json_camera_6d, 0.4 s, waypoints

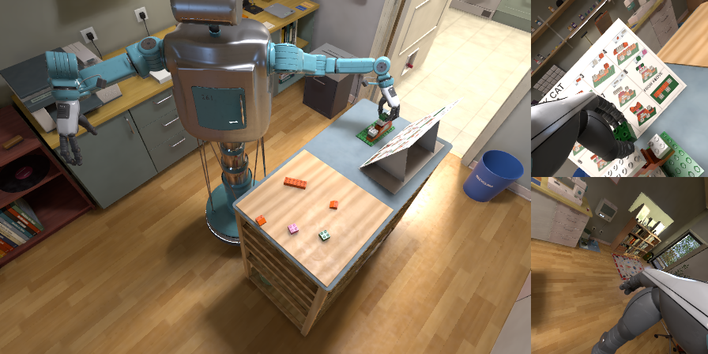R -523 -89 899, 1 60 80, -8 80 -60, 96, tips 15 -12 123, 21 106 124, 4 106 125. L 538 -273 1390, 0 61 79, -59 -64 49, 27, tips 14 -23 124, 24 -65 126, 6 -67 125. Base. Camera 1099, -1 -61 -80
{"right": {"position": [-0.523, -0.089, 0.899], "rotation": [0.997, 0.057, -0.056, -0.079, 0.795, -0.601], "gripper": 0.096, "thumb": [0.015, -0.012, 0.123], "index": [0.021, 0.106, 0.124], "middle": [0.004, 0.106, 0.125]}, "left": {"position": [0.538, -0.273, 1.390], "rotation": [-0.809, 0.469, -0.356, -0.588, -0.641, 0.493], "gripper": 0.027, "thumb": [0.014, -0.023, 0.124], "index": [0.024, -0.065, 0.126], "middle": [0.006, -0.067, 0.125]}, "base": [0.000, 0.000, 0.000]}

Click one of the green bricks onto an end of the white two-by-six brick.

{"right": {"position": [-0.523, -0.089, 0.899], "rotation": [0.997, 0.057, -0.056, -0.079, 0.795, -0.601], "gripper": 0.096, "thumb": [0.015, -0.012, 0.123], "index": [0.021, 0.106, 0.124], "middle": [0.004, 0.106, 0.125]}, "left": {"position": [0.594, -0.321, 1.439], "rotation": [-0.760, 0.521, -0.388, -0.650, -0.605, 0.460], "gripper": 0.013, "thumb": [0.016, -0.034, 0.123], "index": [0.023, -0.058, 0.124], "middle": [0.006, -0.065, 0.124]}, "base": [0.000, 0.000, 0.000]}
